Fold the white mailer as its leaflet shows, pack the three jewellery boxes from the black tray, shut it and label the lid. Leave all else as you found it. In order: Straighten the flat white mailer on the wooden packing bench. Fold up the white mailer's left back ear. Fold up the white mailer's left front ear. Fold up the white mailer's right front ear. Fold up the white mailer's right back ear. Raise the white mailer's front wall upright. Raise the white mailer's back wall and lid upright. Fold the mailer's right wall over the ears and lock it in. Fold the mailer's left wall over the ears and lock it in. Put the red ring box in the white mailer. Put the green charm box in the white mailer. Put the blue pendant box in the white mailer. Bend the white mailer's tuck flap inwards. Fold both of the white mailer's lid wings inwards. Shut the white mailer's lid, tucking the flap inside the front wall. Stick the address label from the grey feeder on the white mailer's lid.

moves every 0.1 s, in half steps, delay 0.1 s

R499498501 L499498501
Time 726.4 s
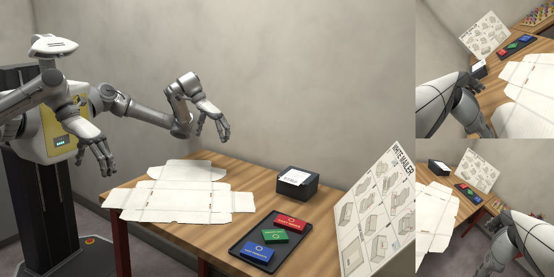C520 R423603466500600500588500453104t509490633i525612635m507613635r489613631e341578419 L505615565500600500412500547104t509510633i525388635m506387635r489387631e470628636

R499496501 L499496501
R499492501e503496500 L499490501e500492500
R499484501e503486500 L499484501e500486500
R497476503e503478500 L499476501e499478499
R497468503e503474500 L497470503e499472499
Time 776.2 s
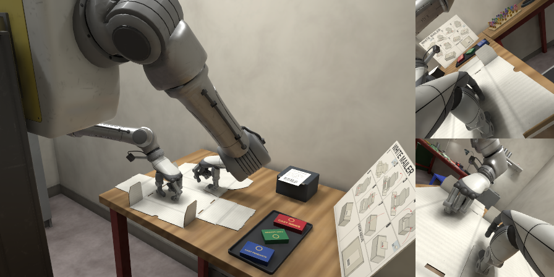C520 R499652530478597513417474550019t516527622i517579624m507547581r489543572e524579434 L468656512501600499415502552015t516472619i518429620m507453578r489456570e366580514

R522454485t499495501e536490473
R539432476t499496501
R549428469t500497500
R553440473493500502500t500499500
R556462484479496502500
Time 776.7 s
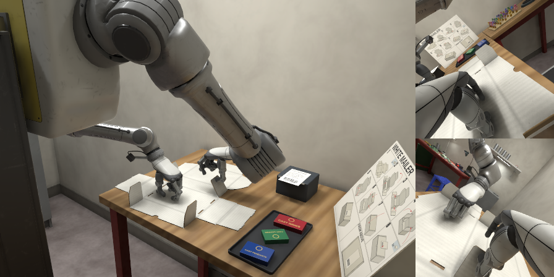C520 R507640526479597514417475550024t515522623i517579624m507547581r489543572e533577425 L468656512501600499415502552015t516472619i518429620m507453578r489456570e366580514

R554480496469494504500t500501500
R550490503465494502500
R534494502472496501500
R513496501
hold
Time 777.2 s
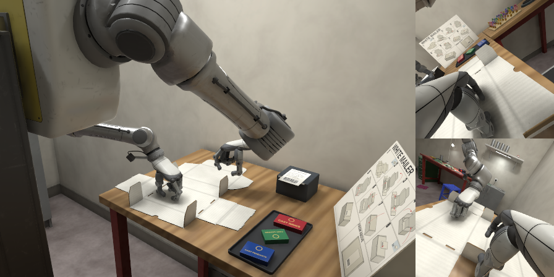C520 R520634524476596488416486552024t515522623i517579624m507547581r489543572e538566438 L468656512501600499415502552015t516472619i518429620m507453578r489456570e366580514

hold
R501498499
hold
R500502500t500502500i500498500
R499518501500498500500t501506500i501494500
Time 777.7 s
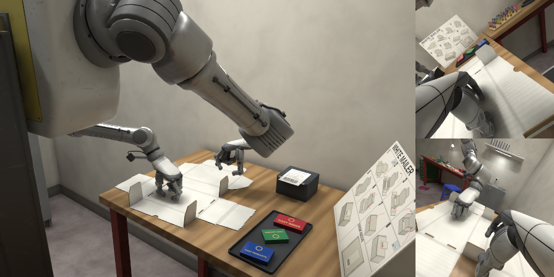C520 R520634523477597488416486552023t515523623i517578624m507547581r489543572e538566438 L468656512501600499415502552015t516472619i518429620m507453578r489456570e366580514

R497532503t502509500i501491500
R496534504t501505500i501495500
R496532502t501505500i500495500
R497530500t500503499i500497499m500500499r500500499
R499526499t501512496i502488495m500500497r500500497
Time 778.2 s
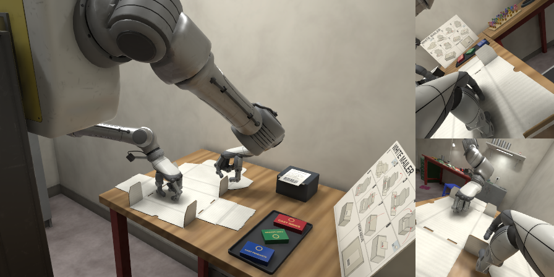C520 R520643524476596488415486551011t516531623i518570624m507547581r489543572e534566442 L468656512501600499415502552015t516472619i518429620m507453578r489456570e366580514

R500514500t500503500i500498500m500500499r500500499
Rt500506499i501495499
Rt499497502i499504503m500500502r500500502
R500500497i499502501r500500501
Ri499503501
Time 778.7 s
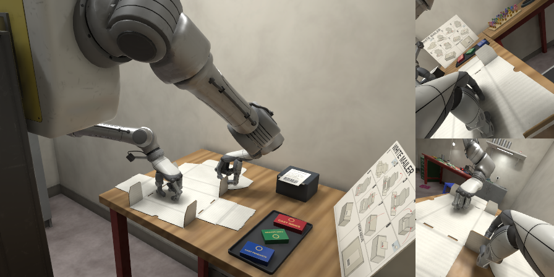C520 R520645524477596488415486551002t517537622i519565623m507547580r489543571e531567445 L468656512501600499415502552015t516472619i518429620m507453578r489456570e366580514

hold
Rt500499500
R500498497
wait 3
Rt501504500i501497500
Rt501505500i501495500
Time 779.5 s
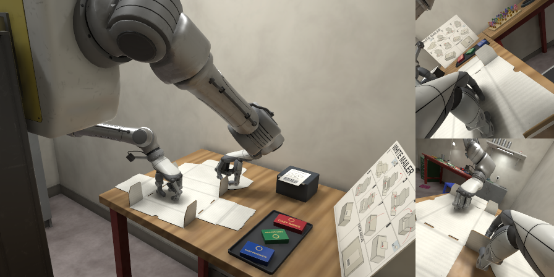C520 R520646524477597488415486551006t517535622i518567624m507547580r489543571e532567444 L468656512501600499415502552015t516472619i518429620m507453578r489456570e366580514

Rt501505500
Rt501505500i500495500
Rt501505500i500495500
Rt501505500i500495500
Rt501504500i501495500
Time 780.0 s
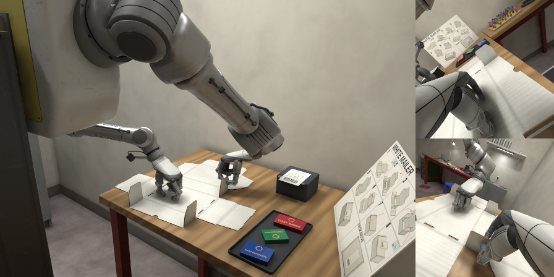C520 R520645524477597488415486551000t518542623i519560624m507547580r489543571e532567444 L468656512501600499415502552015t516472619i518429620m507453578r489456570e366580514

Rt501508496i502492495m500500498r500500499
Rt502516492i503485490m500500496r500500497
Rt502523488i504479485
Rt503522489m500500497r500500497
Rt503523489m500500497r500500497
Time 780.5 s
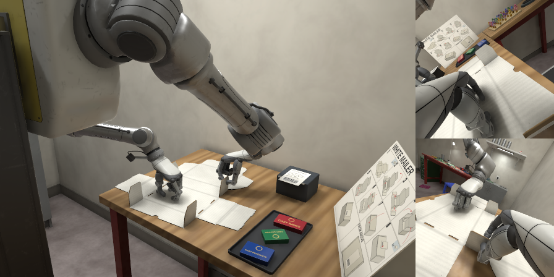C520 R520646524477597488415486551000t519544622i520558623m507547577r489543568e532567444 L468656512501600499415502552015t516472619i518429620m507453578r489456570e366580514

Rt503522489m500500497r500500497
Rt503522489m500500497r500500497
Rt503522488m500500497r500501497
R494494495508500497500t503522488m500500497r500501497
R484486485521502492500t503522488m500500497r500501497
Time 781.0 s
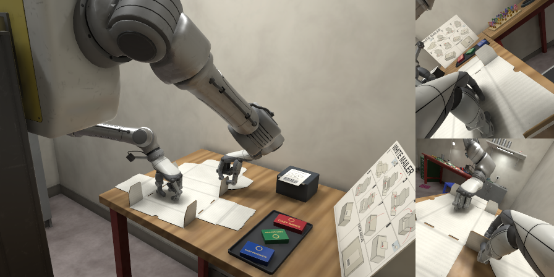C520 R520646524477597489415486551000t519544622i520558623m507547572r489544564e532567444 L468656512501600499415502552015t516472619i518429620m507453578r489456570e366580514

R477482475529506489500t503522489m500501497r500501498
R474482470534510490500t503523489e524538390
R471486467534512490500t503523489m500501498r500502499
R466490466532514492500t503523488
R463494463531518493500t503523488
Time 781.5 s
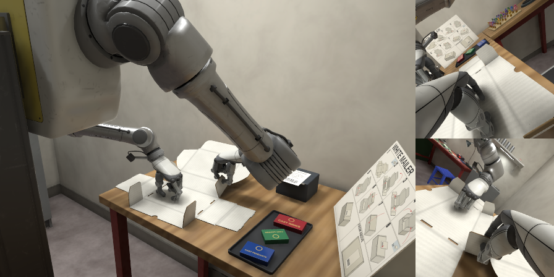C520 R515642519489598517418481554000t518544623i520558624m507548568r489546561e538576417 L468656512501600499415501552016t516473619i518429620m507453578r489456570e366580514

R461502460528522496500t503523488
R459512462525524499500t503523488
R459520464524526501500t503523489
R461530466520530499500t503523489
R462542470514532500500t503522490i505477484
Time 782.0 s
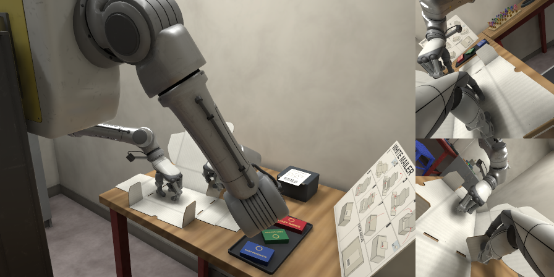C520 R508643510500591542431470566000t519544621i520559625m507548567r489547560e527588391 L468656512501600499415501552016t516473619i518429620m507453578r489456570e366580514

R471542478508524500500t503522490
R484528491t503521491i505477484
R496514499501502501500t502521491
R497512497499500501500t502521491
Rt502521491
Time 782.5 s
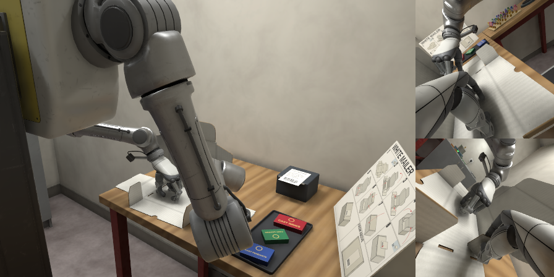C520 R504647507507588547441465573000t519544621i519559625m507548567r489547560e511595381 L468656512501600499415501552016t516473619i518429620m507453578r489456570e366580514

Rt502521491
Rt502521491 L494510500
Rt502521491 L493476502i499493503m500500501
Rt502521492 L490434502503498500500t499506503i499492503r500500501
R496512499t502521492 L480414495511498491500t499504501i499496501m500500502
Rt502520492 L461424488518500481500
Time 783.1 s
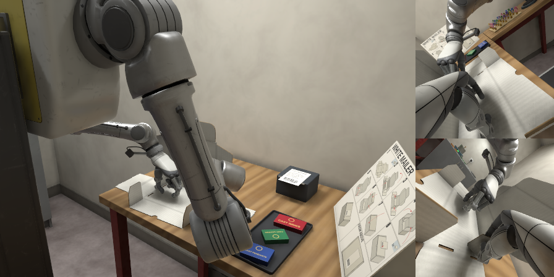C520 R504647507507588547441466573000t519545621i519560625m507548567r489547560e510596381 L467647513502600501414501551024t515477622i517421624m507453579r489456571e360578516

Rt502520492 L453442483523498475500i500499500
Rt502521492 L450458483525498474500
Rt502520492i505476483 L449468482526498475500
Rt502520492 L449476482526498475500
Rt502520492 L444486480528498477500
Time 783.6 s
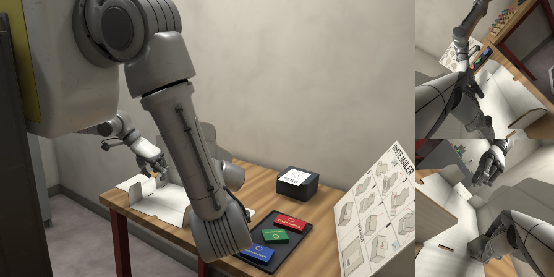C520 R504647507507588547441466573000t519545621i519559625m507548567r489547560e510596381 L455634509524594523415509551027t515479623i517420624m507453580r489456571e335579502

Rt502520492i505476483 L440496479528496477500
Rt502520492 L438504478529496475500
Rt502520492 L438508478529496478500
Rt502520492 L459506486521498487500
Rt502520492 L484502493
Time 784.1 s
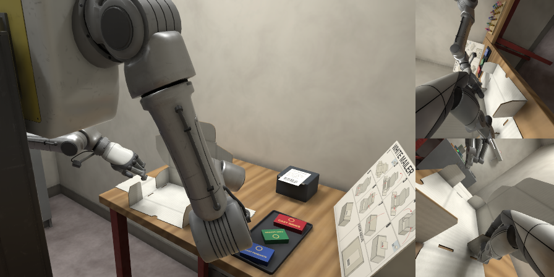C520 R504647507507588547441466573000t519544621i519559625m507548567r489547560e510596381 L440633505540579545415514551027t515479623i517420624m507453580r489456571e316579478

Rt502520492
Rt502520492
Rt502520492
Rt502520492
Rt502520492i506476482
Rt502520492 L500500497
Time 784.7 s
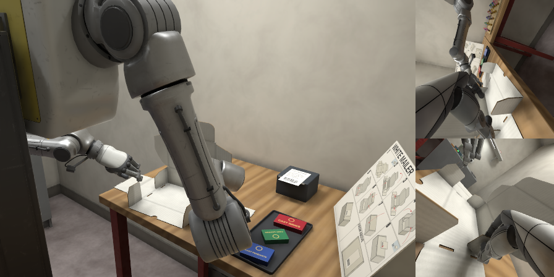C520 R503647507507588547441466573000t519545621i519559624m507548567r489547560e510596381 L440633505541578547415514552027t515479623i517420624m507453580r489456571e316579477

Rt502520492
Rt502520493
Rt502520493 L500500500
Rt502520493
Rt502520493 L499508499t500496500i500503500
Rt502520493 L499524499t501495500i500505500
Rt502520493 L499536499t501495500i501505500
Rt502519493 L500540500t501495500i501505500
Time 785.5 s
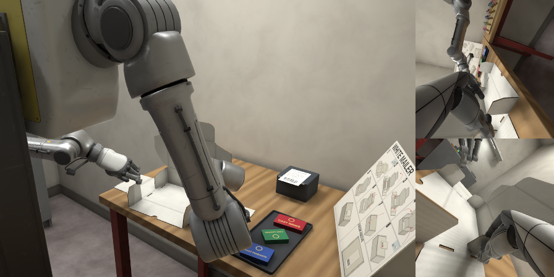C520 R503647507507588547441466573000t519545621i519559624m507548567r489547560e510596381 L439638504541578547415514552020t515475623i517424624m507453580r489456571e317580476

Rt502519493 L501532499t501495500i501505500
Rt502519493 L499516499t501495500i500505500
Rt502519493 Lt501495500i500505500
Rt501519493 Lt501495500i500505500
Rt501519493 Lt501495500i501505500
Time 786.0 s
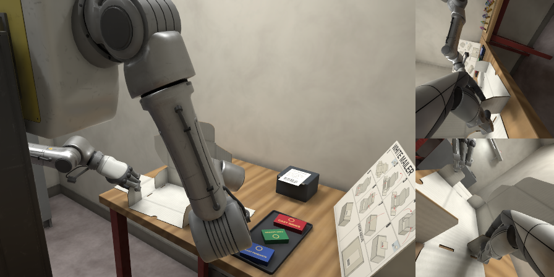C520 R503647507507588547441466573000t519545621i519559624m507548567r489547560e510596381 L439643504541578547415514552010t517468622i518431624m507453580r489456571e318581475

Rt501519493i506476481 Lt501495500i501505500
Rt501519493 Lt501495500i501505500
Rt501519493 Lt501495500i500505500
Rt501519493 Lt501495500i500505500
Rt501519493 Lt501495500i500506500
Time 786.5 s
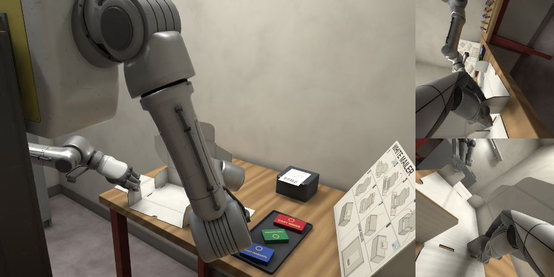C520 R503647507507588547441466573000t519545621i519559624m507548567r489547560e510596381 L439643504541578547415514552000t518460622i519438624m507453580r489456571e318581475

Rt501519493 Lt501495500i501506500
Rt501519494 Lt500496499i501504498
Rt501519493i506475481 Lt501488494i502511492m500500497r500500498
Rt501519494 Lt502480490i504519487r500500497
Rt501519494 L501498499t503478488i505520486m500500496r500500497
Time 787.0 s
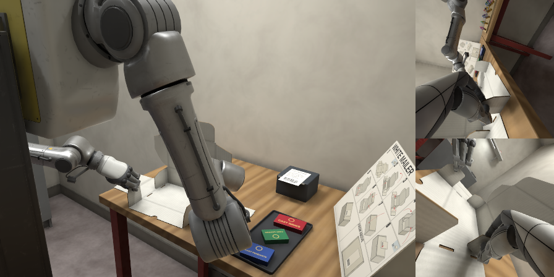C520 R503647507507588547441466573000t519544621i519559624m507548567r489547560e510596381 L439643505541578547415514552000t519456622i519442623m507453579r489456570e318581475

Rt501519494 Lt502478489i504520487m500500497r500500497
Rt501519494 Lt502478489m500500497r500500497
Rt501519494 Lt502478489m500500497r500500497
Rt501519494 L506494505489502503500t502478489m500500497r500500497
Rt501519494 L512490514475504509500t502478489m500500497r500499497
Rt501519493 L516488521469506512500t502478489m500500497r500499497
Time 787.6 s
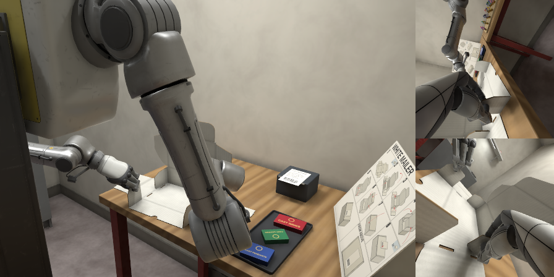C520 R503647507507588547441466573000t519544621i519559624m507548567r489547560e510596381 L440642505540581542415515551000t519455622i520442624m507453573r489456564e319579484

Rt501519493 L516488524468506511500t502478489i504521486m500500497e525458614
Rt501519493 L518488522466508510500t502478489m500500497r500499498e532448615
R499512499t501519494 L520490519465508508500t502478489m500499498
Rt501519494 L523492522463510507500t502478489m500499498r500499499
Rt501519493 L526494525463510504500t503478489
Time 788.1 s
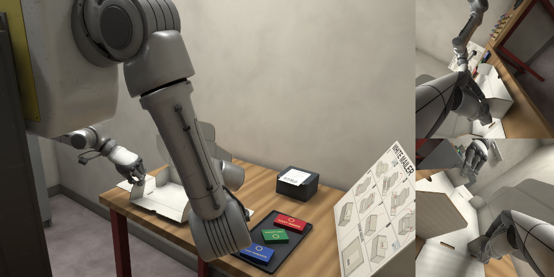C520 R503647507507588547441466573000t519544621i519559624m507548567r489547560e510595381 L444641509533593514417522551000t519456622i520442624m507452568r489454561e329565514

Rt501519493 L525500526469508501500t503478489e573424610
Rt501519493i506475480 L522508529473504499500t503478490e564452572
Rt501519493 L523512528474504495500t503478491e552492532
Rt501519493 L531520529474506489500t502479492e542546487
Rt501519493 L535532530473506485500t502479491i505524484e541582459
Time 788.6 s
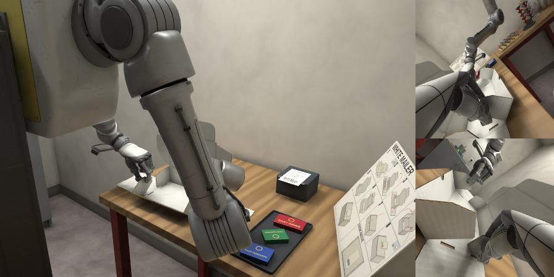C520 R504647507507588547441466573000t519544622i519559624m507548567r489547560e510595382 L448641515533594489420534549000t519456620i519440625m507452567r489454560e341554530

Rt501519493 L533544529478502482500t502479492e548586452
Rt501519493 L529550522485500483500t502480493e552574456
Rt501519493 L519538509493498490500t502481494e536546471
Rt501519493 Lt501482495e515520487
Rt501519493 Lt501482495i505527481
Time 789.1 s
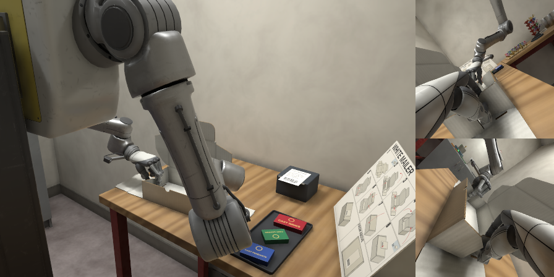C520 R504647507507588547441466573000t519544622i519559624m507548567r489547560e510596381 L456649522543586473427551545000t519454618i519437626m507452567r489454560e352571521

Rt501519493 Lt501482495
Rt501519493 Lt501482495i505527481
Rt501519493 Lt501482495
R493512499t501519493 L499506499t501482495
R489512503t501519493 L496506502t501483495
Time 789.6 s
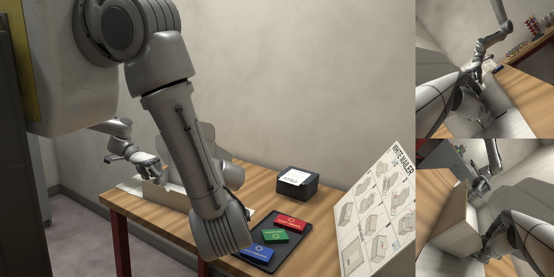C520 R504647507507588547441466573000t519544622i519559624m507548567r489547560e510596382 L456649522543586473427551545000t519453618i519437626m507452567r489454560e352571521

R487512502t501520493 L496506502t501483495
Rt501520493 L499506499500498497500t501483495
Rt501520493 Lt501483495
Rt501520492 Lt501483495
Rt501520492 Lt501483496
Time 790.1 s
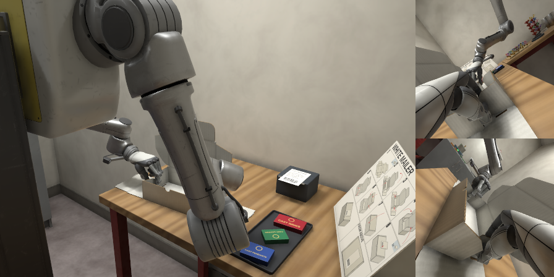C520 R503647508507588547441466573000t519543622i519559624m507548567r489547560e509596382 L455649523544586473427551545000t519453618i519437626m507452567r489454560e351571521

Rt501520493 L500512497493502502500t501483496
Rt501520493 L500518497485508505500t501483496
Rt501520493 L501518496487508505500t501484496
Rt501520492 L501518496t501483494i505528482
Rt501520492 Lt501483494
